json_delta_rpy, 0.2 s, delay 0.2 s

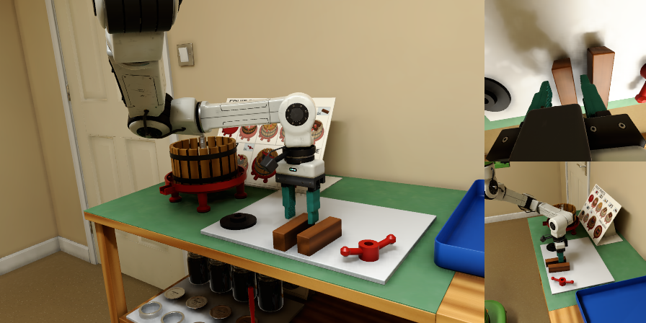R 652 -70 59, 0 0 -100, -5 -100 0, 48. Base. Camera -77 -497 391, 76 61 -24, 61 -79 -7

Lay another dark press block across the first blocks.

{"arm": {"position": {"x": 0.0, "y": 0.0, "z": -1.1}}}
